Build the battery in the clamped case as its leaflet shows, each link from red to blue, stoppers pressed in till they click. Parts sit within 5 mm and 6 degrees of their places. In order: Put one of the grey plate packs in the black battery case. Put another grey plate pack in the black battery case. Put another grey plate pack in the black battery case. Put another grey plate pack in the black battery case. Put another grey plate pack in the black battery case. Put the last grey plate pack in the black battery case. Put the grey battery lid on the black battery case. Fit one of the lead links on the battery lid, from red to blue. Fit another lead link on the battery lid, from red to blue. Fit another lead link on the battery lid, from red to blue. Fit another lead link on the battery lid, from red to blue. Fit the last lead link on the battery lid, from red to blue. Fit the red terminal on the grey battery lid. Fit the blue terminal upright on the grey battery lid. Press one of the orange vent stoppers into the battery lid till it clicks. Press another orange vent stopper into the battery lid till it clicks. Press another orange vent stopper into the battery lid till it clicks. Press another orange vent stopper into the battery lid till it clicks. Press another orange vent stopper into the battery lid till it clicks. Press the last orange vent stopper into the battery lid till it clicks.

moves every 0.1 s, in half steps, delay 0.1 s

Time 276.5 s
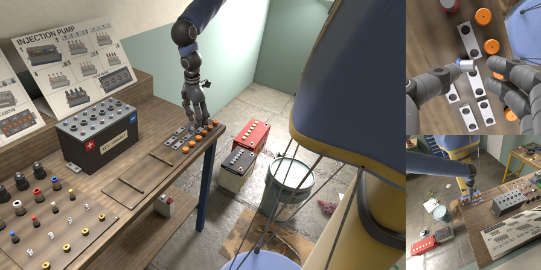C537 R505663492512599502552496415032t500472677i515526678m485526679e544525572

R502504504501578493500
R502504504498580493500
R504506504497578494500e526520511
R504506504497576494500
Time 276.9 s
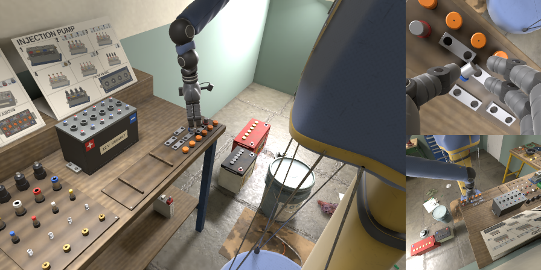C537 R505663493516598494497494400032t500472677i515526678m485526679e550530575

R506514503498564496500
R503524503497544497500
R503534503497524500500
R503536500499510501500
